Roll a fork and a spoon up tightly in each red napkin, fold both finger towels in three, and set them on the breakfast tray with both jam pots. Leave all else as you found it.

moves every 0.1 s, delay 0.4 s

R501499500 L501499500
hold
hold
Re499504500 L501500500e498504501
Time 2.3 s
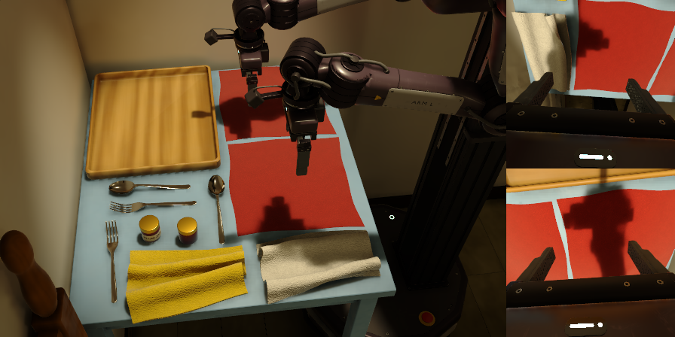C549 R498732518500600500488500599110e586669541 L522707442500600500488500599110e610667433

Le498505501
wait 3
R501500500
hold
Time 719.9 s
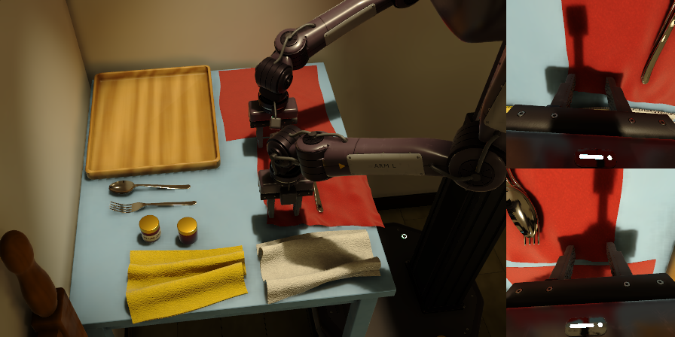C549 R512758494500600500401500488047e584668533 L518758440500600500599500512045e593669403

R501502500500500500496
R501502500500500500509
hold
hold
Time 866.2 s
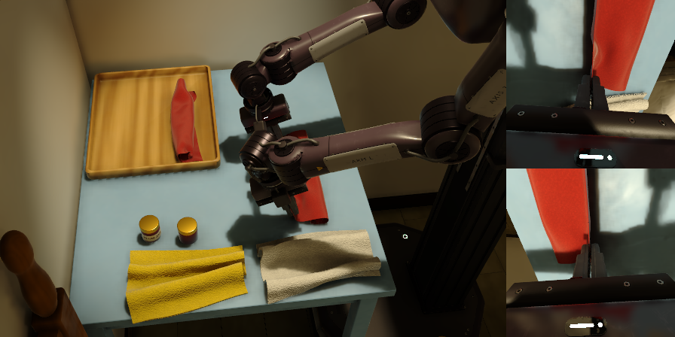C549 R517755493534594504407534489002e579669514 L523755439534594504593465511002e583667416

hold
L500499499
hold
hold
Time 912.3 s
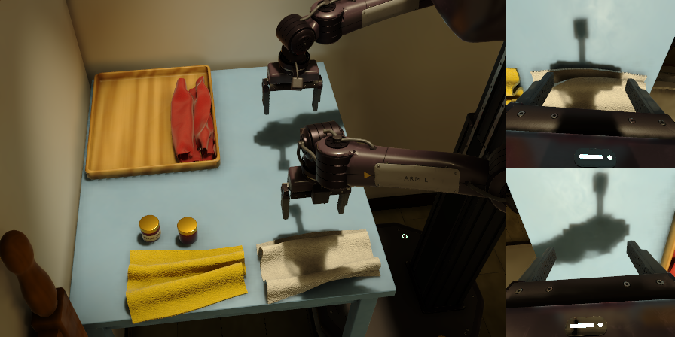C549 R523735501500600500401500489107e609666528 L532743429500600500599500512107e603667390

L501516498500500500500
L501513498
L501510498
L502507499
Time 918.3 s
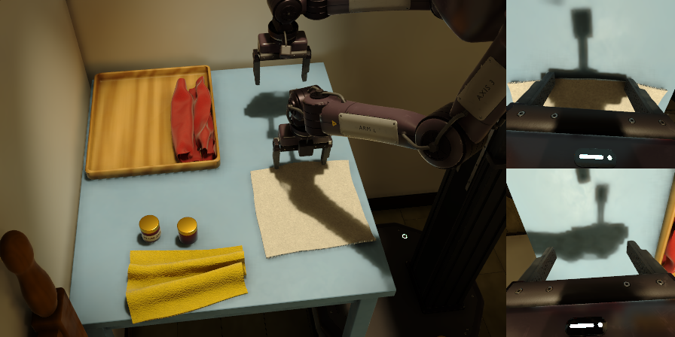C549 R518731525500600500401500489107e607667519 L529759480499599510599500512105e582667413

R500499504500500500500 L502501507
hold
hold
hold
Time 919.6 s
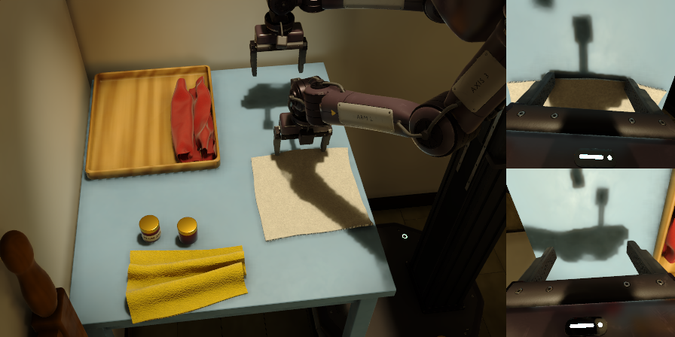C549 R516731531500600500401500489107e604667518 L530759490498599515599500511105e581666419

L514501500
L512501500500501500500
L509501500
hold
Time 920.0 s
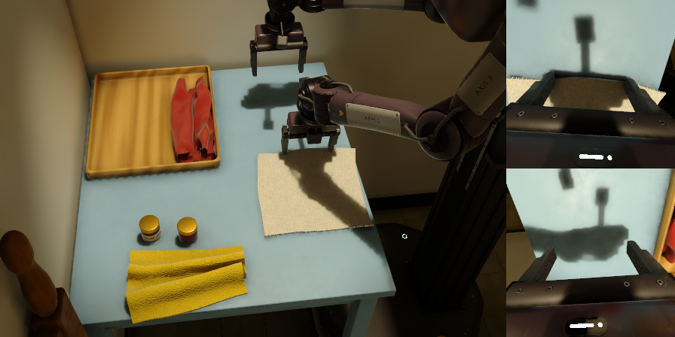C549 R516730531500600500401500489107e604667518 L535759491498599515599500510105e583667417

L504501499
hold
hold
R505501494500500501497 L503494498500499500500
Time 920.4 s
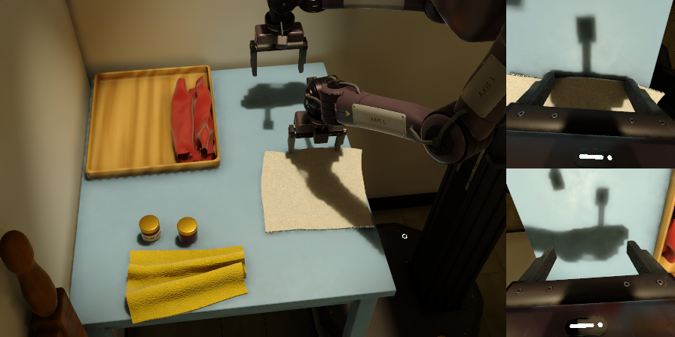C549 R516730531500600500401500489107e604667518 L539759491498599515600501509105e586667415

R509504488500500502500 L503486496500498500500
R513507483500500503500 L504481493
R517508480499500505500 L504480490500499500497
R519508477499500506500 L505482484499499501500
R519508477499500506497 L506484477498499503500
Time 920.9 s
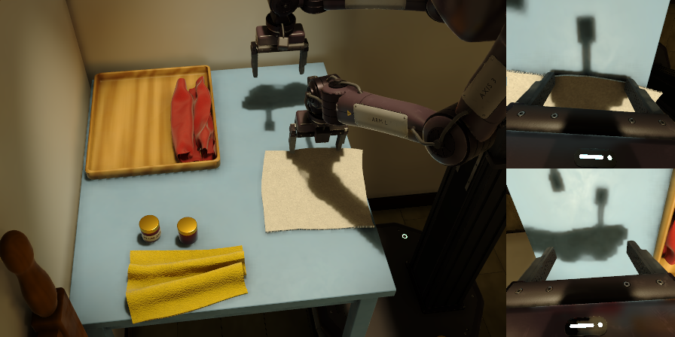C549 R517731530499600500401499489107e605667518 L539757491498599515600500510105e586668415

R519507477499500506500 L508487471496499504500
R520506477499500506497e522487524 L508488467495499505497
R521505477499500507500e520485527 L508490465495500506500
R522504478499500508497 L509492464496500507497
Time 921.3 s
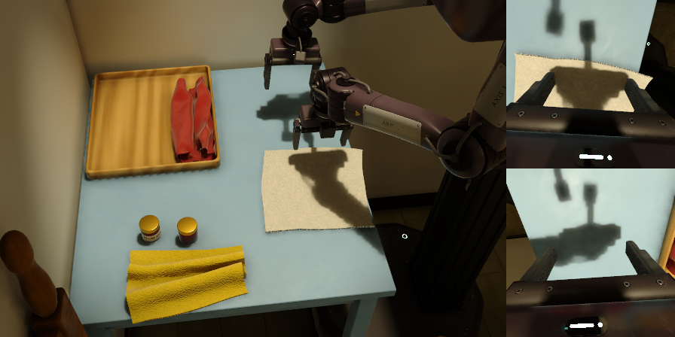C549 R524735521492600499401492489101e616664522 L541749485496599514599502511102e591669409

R522504478499500508500 L510494465496499508500
R523504478499500508497 L510496467496499508497
R522504479499500508500 L510498470497499508500
R522505479499499509497e506490513 L513500471497498509497
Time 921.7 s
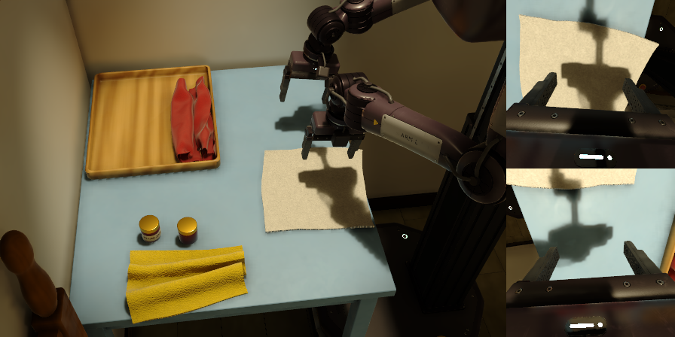C549 R533738511482598498402482489095e625658534 L544744471488599507599511512096e596668395

R522506479499499510500 L516502471497497510500
R522506478499500510497 L519504470498496511497
R521507478499500511500 L521505473498495512500e469485492
R521508479499500512497 L522506477498495513497e471495508
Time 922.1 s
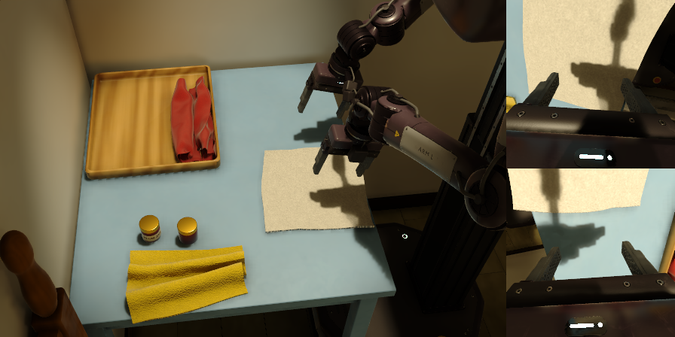C549 R541739503472596497405472489092e628652547 L548743458477597503597522512093e593662377

R522509483498500512500 L524506485498496513500e474505524
R522510488498500511497 L523507491499496513497e483514536
R523512493499500510500 L523509497500496512500e501521541
R523513496499500509497 L523511501500496511497e520524537
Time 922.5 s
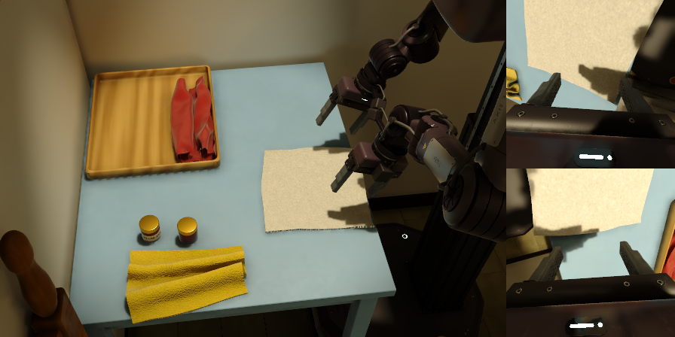C549 R551743492455589495411455489083e631649547 L556744444459591497590541518084e580653368

R517510497499500507500 L519509502501497509500e527519526
R511507499499500504497 L515506507502498506497e538514510
R508505500500500503500 L511505505501498504500e557510494
R506503500500500502497 L506504498499499503497e546505491
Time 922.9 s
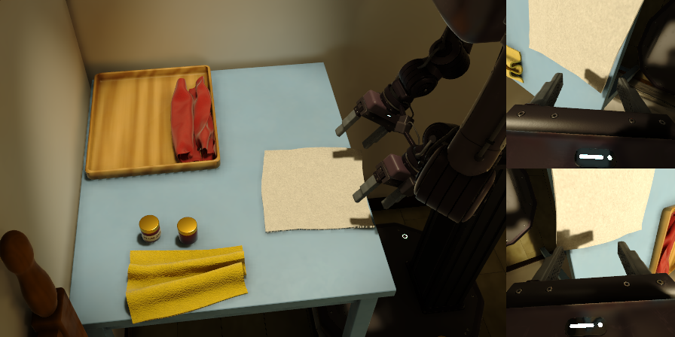C549 R560747488443582493419442490080e635648544 L565747440445583494581555522081e573658380

L503502496e519501495
R500500500500500499497 L500500499500500500497
hold
R499500501500500500497 L500500501500500500497
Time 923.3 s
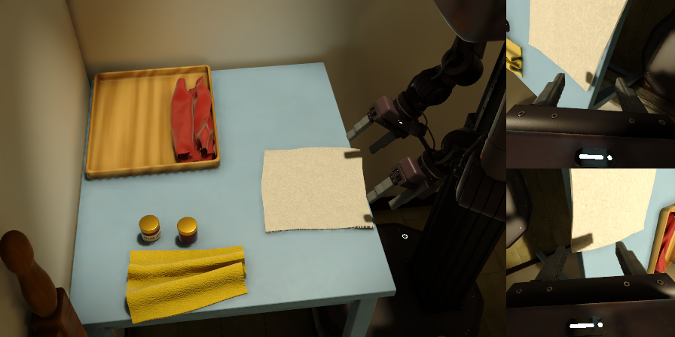C549 R565750487436577493424436491074e636648542 L571751442437577493574562527075e591665385

hold
R501500500500500500497 L501500500500500500497
hold
R500500500500500500497 L500499500500500500497
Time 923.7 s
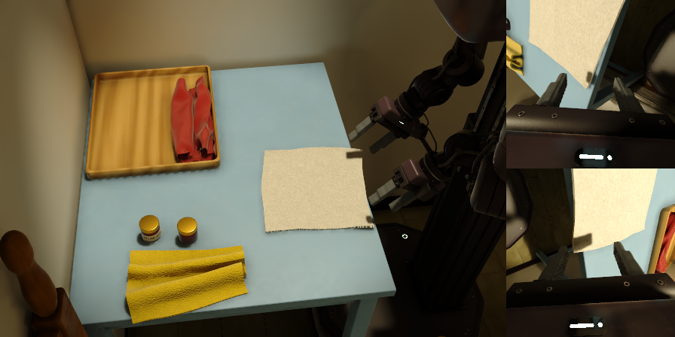C549 R566751487436577493424436491065e636648542 L571751441436577492573563526066e595665384

hold
L500500500500500500497
hold
R497499499 L497499500500501500497
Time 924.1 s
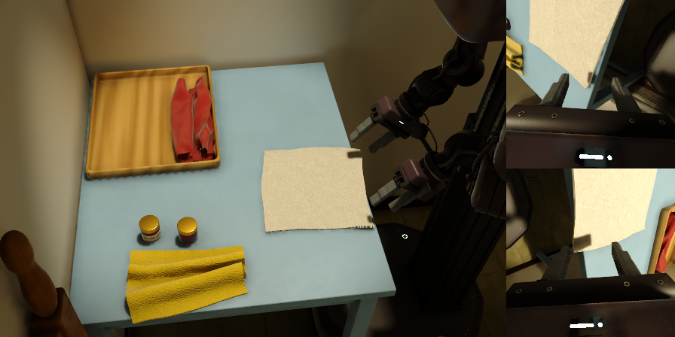C549 R566751487436577493424436491059e636648542 L572751441436577492573563526060e595665384

R492498498500500499500 L490498500499502499500e501497493
R486497498500500498497 L481497498498503497500e503495488
R480496497500500497500 L475497497497504496500e501494485
R478496497500500496500 L472496497497505497500
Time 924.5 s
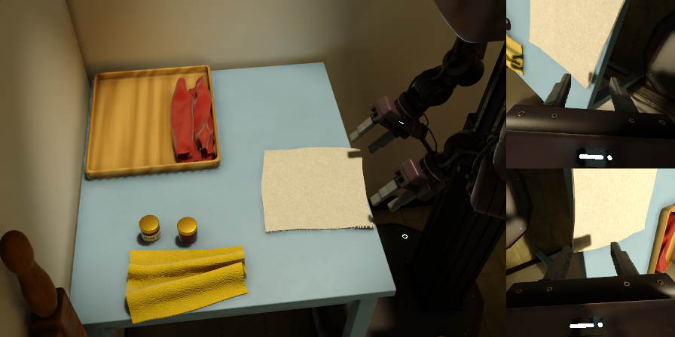C549 R566751487436577493424436491059e636648542 L572751441436577493573563526054e595665384

R480498497501500497500 L473497497497505497500
R483499497501500498500 L476498497497504497500
R488499498500500498500 L481499498498503498500
R491500499 L485500499
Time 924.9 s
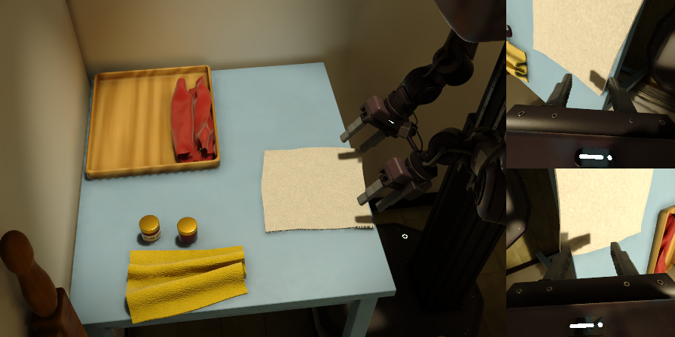C549 R559749486439579493422438491059e634649542 L563750440439579493577561520054e596663379

R494503500 L490501500
R496506500 L493504499
R497509500 L495509499
R498509500 L497510500
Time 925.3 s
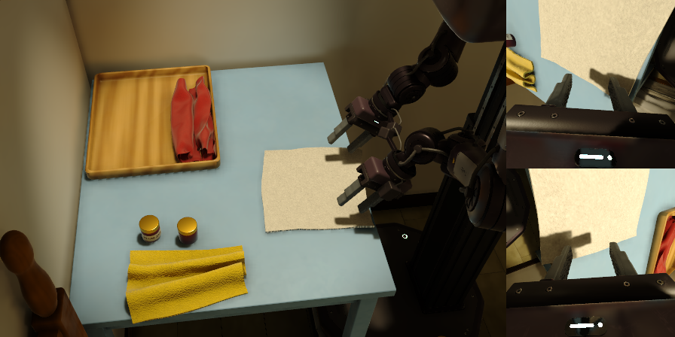C549 R552749485442581493420441491056e631652540 L553749439441581493580559513054e591660375

R500508501 L499509500
R500505500 L500506501
R501503500 L500503501
hold
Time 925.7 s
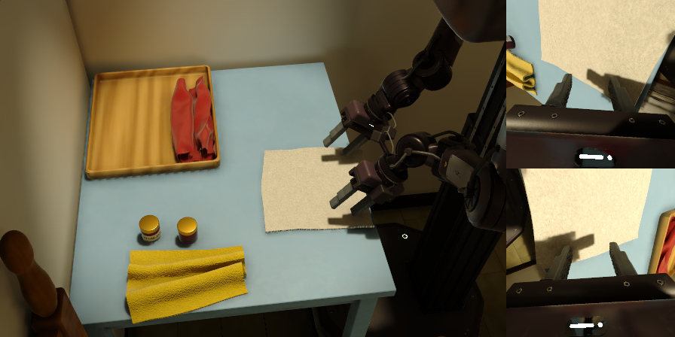C549 R550752485442581493420441491056e630654539 L550752439441581493580559513054e590660375

hold
L503501501
R502501501 L505501501
L508501502
